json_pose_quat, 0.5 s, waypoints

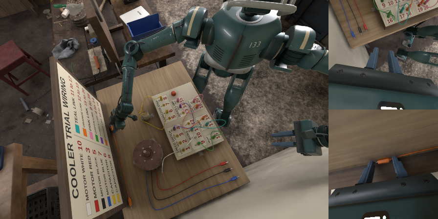R 605 -489 779, 45 -45 -77, 71 70 0, 46. L 420 262 980, 9 -51 -85, -98 -19 0, 25. Base. Camera 698 -46 1598, -35 -23 -91, -40 91 -8
{"right": {"position": [0.605, -0.489, 0.779], "rotation": [0.315, 0.362, 0.868, -0.130], "gripper": 0.046}, "left": {"position": [0.420, 0.262, 0.980], "rotation": [0.173, 0.742, -0.614, 0.207], "gripper": 0.025}, "base": [0.000, 0.000, 0.000]}

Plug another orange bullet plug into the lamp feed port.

{"right": {"position": [0.606, -0.489, 0.777], "rotation": [0.315, 0.361, 0.868, -0.129], "gripper": 0.006}, "left": {"position": [0.420, 0.263, 0.980]}}
